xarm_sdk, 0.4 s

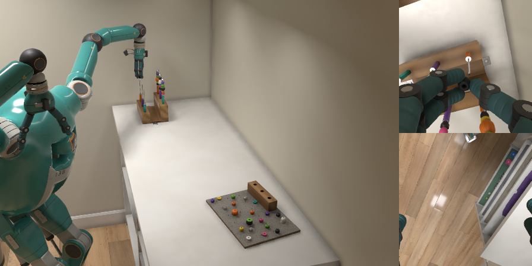R 278 -284 1166, -1 0 -100, 47 88 0, 126, tips 0 -75 146, 12 74 147, -12 74 147. L 123 793 1006, -3 -1 -100, -19 98 -1, 4, tips 0 12 146, 12 -9 147, -12 -8 147. Base. Camera 1072 -1349 1772, -25 87 -43, 96 28 0
right.set_servo_cartesian([278.4, -284.0, 1166.1, -179.8, -0.4, 151.9])
right.set_gripper_position(850)
right.move_thumb(0.0, -74.9, 145.6)
right.move_index(11.5, 73.6, 146.7)
right.move_middle(-11.5, 73.6, 146.7)
left.set_servo_cartesian([123.0, 792.9, 1006.2, -179.6, -1.7, -169.2])
left.set_gripper_position(25)
left.move_thumb(0.0, 12.4, 145.9)
left.move_index(11.5, -9.1, 146.9)
left.move_middle(-11.5, -7.8, 146.5)
base.move(0.0, 0.0, 0.0)

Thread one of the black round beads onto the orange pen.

right.set_servo_cartesian([278.3, -284.0, 1166.1, -179.8, -0.4, 151.9])
left.set_servo_cartesian([118.6, 798.5, 996.0, -179.0, -1.3, -169.2])
left.set_gripper_position(0)
left.move_thumb(0.0, 5.6, 143.1)
left.move_index(11.5, -3.6, 144.9)
left.move_middle(-11.5, -3.1, 144.7)
base.move(0.1, -0.2, 0.0)
